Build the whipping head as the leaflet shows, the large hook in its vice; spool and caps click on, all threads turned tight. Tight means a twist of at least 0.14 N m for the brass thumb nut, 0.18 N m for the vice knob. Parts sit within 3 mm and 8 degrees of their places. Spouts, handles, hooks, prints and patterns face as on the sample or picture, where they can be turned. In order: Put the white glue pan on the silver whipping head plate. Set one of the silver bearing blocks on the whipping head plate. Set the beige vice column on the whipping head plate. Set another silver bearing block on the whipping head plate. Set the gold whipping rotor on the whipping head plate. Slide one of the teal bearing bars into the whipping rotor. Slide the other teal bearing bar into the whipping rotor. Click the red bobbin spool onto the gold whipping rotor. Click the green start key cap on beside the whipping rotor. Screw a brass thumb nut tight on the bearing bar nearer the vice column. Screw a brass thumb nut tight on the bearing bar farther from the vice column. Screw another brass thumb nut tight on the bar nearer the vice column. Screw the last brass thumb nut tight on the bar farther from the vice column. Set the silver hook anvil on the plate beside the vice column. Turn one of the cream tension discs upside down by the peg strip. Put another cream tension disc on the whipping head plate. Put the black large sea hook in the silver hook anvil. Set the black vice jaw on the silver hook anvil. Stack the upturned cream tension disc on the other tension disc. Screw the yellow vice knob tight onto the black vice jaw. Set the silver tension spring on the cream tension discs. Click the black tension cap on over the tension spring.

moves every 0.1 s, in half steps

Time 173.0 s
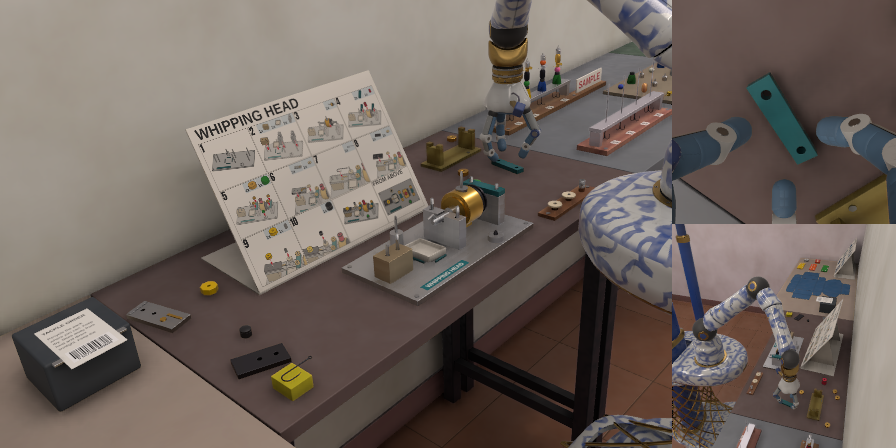C527 R574638591501600500411501546050t500467647i529517647m471517647e574527526

R502528501500502500500e491516508
R500522500e492514506
Re495506503
hold
hold
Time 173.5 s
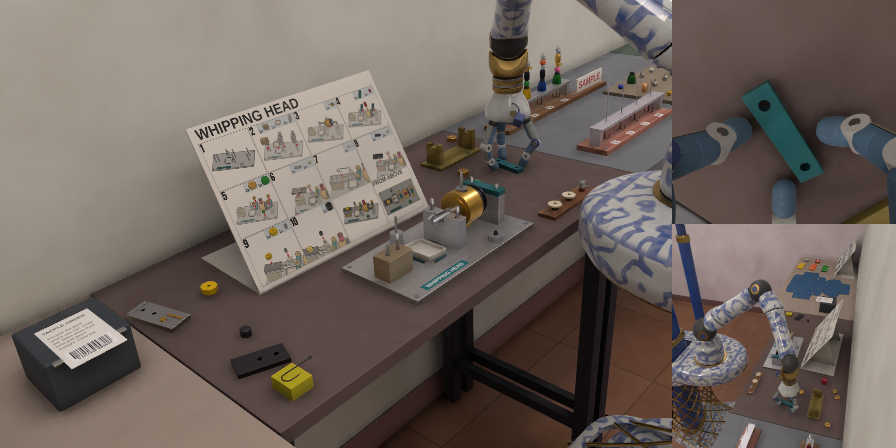C527 R574643591501600500412501547050t500467647i529516646m471517646e573529528

Rt500505500i496498500m504498500
hold
Rt500505500i496498500m504498500
Rt500505500i496498500m504498500
Rt500505500i496498500m504498500
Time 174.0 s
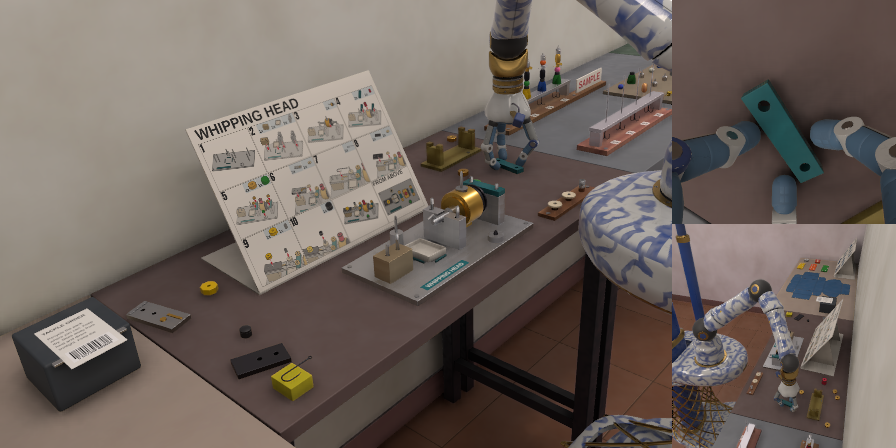C527 R574643591500600500412500547039t500474646i524514646m475515646e573529528

Rt500505500i496498500m504498500
Rt500505500i496497500m504498500
Rt500505500i496497500m503498500
Rt500505500i496497500m503498500
Rt500505500i496498500m503498500
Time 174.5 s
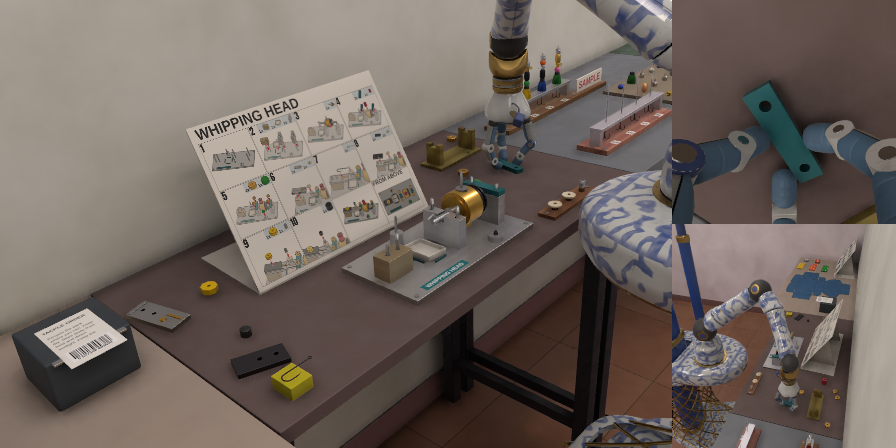C527 R574643591500600500412500547027t500481647i520512647m480512646e573529528

Rt500499500i501500500m504498500
Ri500500499m504498500
Rm504498500
Rm504497500
Rm504497500
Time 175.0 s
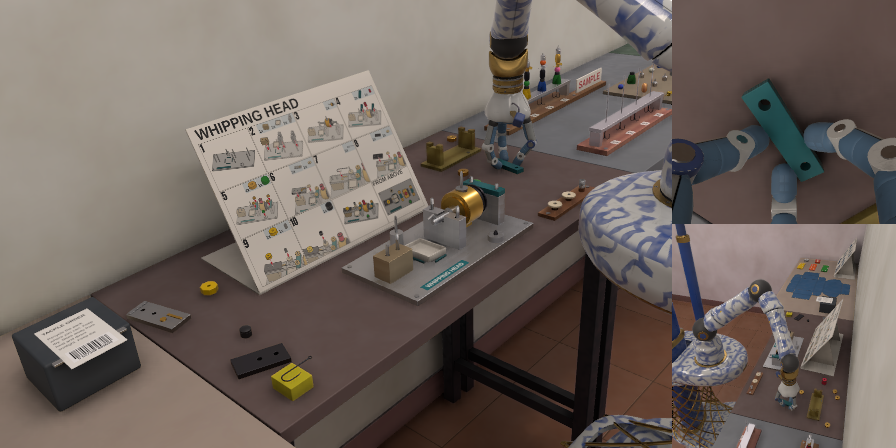C527 R574643591501600500412500547026t500480647i521512646m484509647e573529528

Rt500501500m501499500
Rt500505498i494497498m505497497
Rt500506498i493496498m505497497
Rm506497497
hold
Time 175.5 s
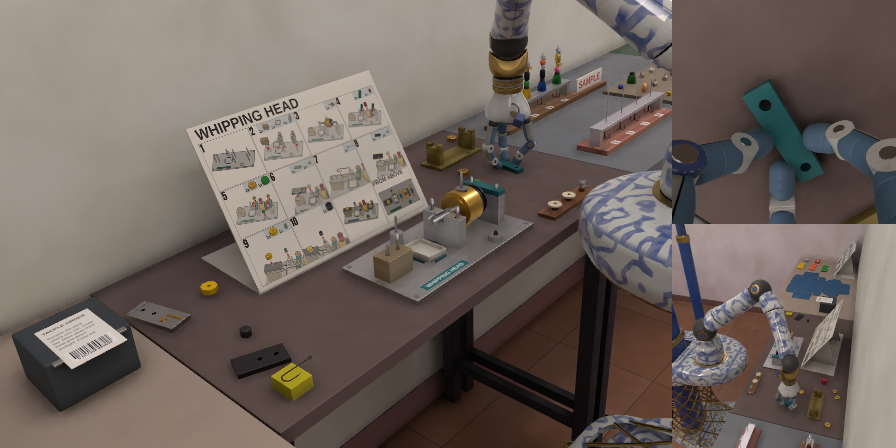C527 R574643591501600500412501547021t500483646i520512646m486506645e573529528

hold
R500488500
R500472500m504500499
R500450500500498500500i493496497
R500434500500496500500
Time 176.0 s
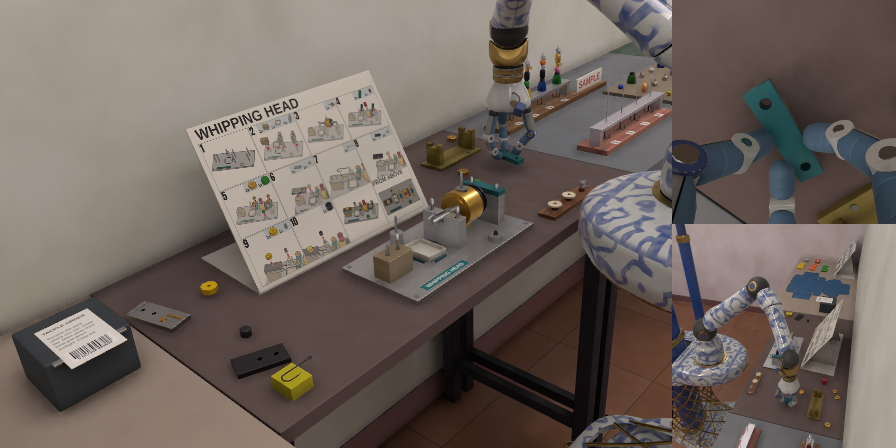C527 R574635591500600500411500546020t500484646i520512647m487506645e574526526

R501416498500496500500e520464466
R499402496500496500500e524460461
R490394483500494500500e527454451
R481398465500494500500e531454444
R467416441498494499500e530458434
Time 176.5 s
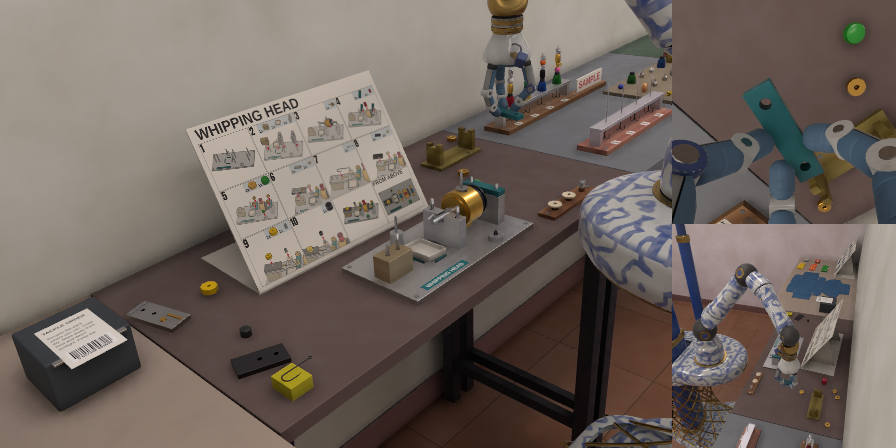C527 R571610586500600501409499542020t500484646i520511647m487506645e581515514

R458438421498494499500e529462427
R450466406499494498500
R446486399499494498500
R442496398498494499500
R443498400498494499500e520486443
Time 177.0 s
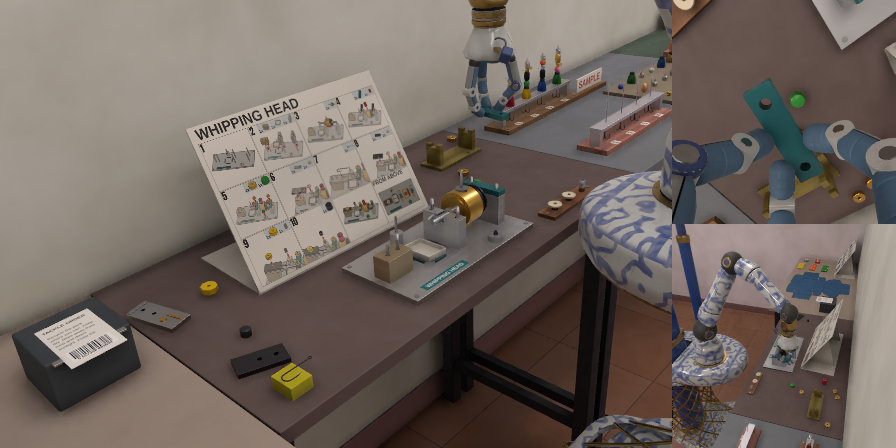C527 R558604561500600500407500537020t500484646i520511647m487506645e589507496

R444500398498494499500e518490445
R445500397498494499500e517492449
R444500398498494499500m504501498e515494454
R443500400498494499500e512498458
R443502400499494502500e508500459
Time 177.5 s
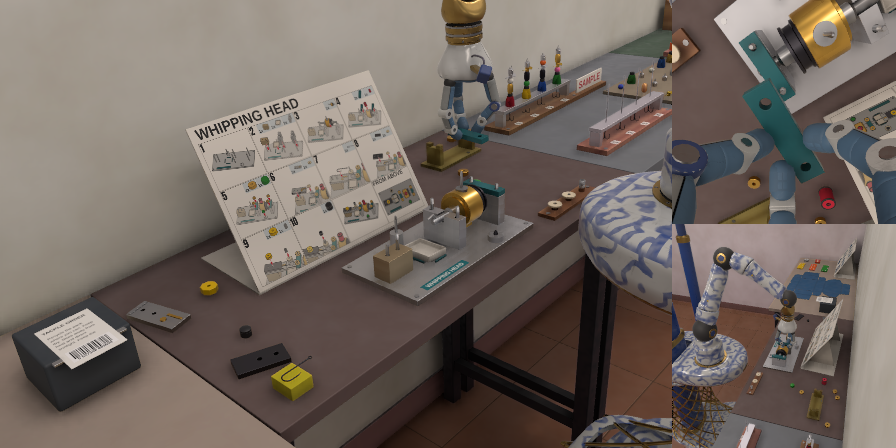C527 R543604535501600500405501532020t500484646i520511647m487506645e593505483

R445506401499494502500i493497497e501504459
R449520404e490512462
R454534416498496499500e481518465
R466546438498494499500e472522473
R478552460e470522481
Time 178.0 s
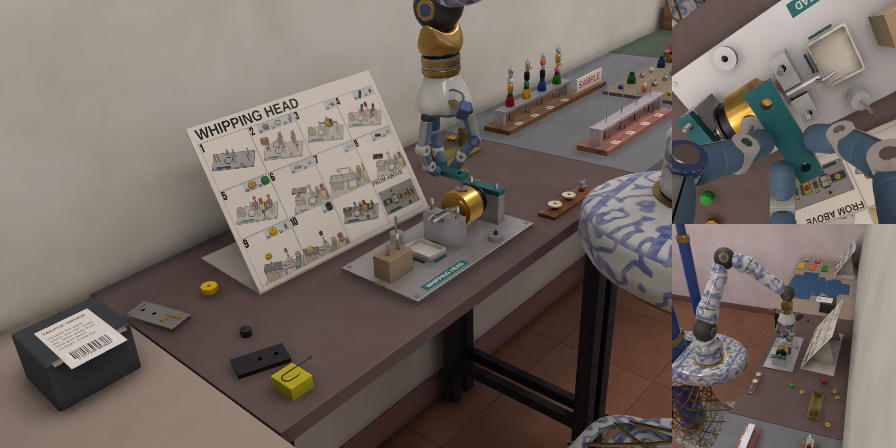C527 R532612513501600500404501528020t500484646i520512646m487506645e590509473

R489548480e476518491
R496536493499498502500i493496497e482512497
R500520500m504501499
hold
hold
R500498500
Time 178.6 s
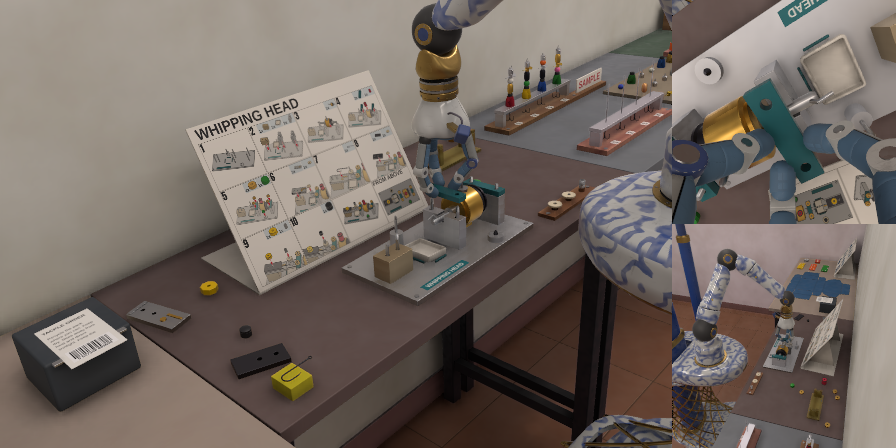C527 R531619512500600500404500527020t500484646i520512646m487507645e586511471

hold
R500504500498500499500
R501508502498498501500
R501510502498498501500
R502510501498500501500
